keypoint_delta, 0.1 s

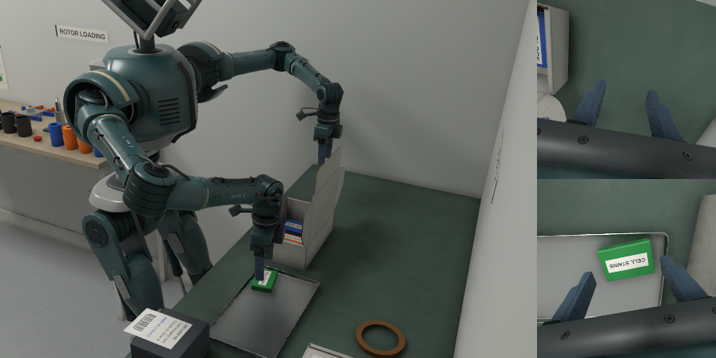R 10 733 1025, -1 100 0, 24 0 97, 81. L 193 621 1446, 0 100 2, 42 -1 91, 50. Base. Camera 1592, 1 44 90, 100 -3 0

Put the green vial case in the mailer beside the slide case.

R498523501499500499502500499 L500500500 B500500500
